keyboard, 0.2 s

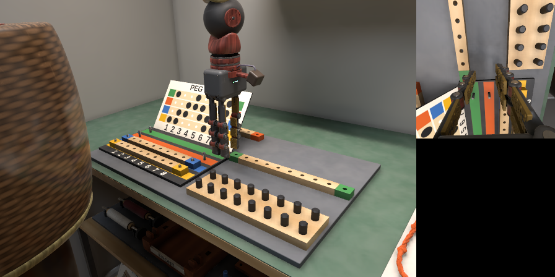R 27 305 683, -1 100 0, -67 -1 -74, 40. Camera 386, -2 39 92, 100 6 0

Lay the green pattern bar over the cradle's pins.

> d42 s14
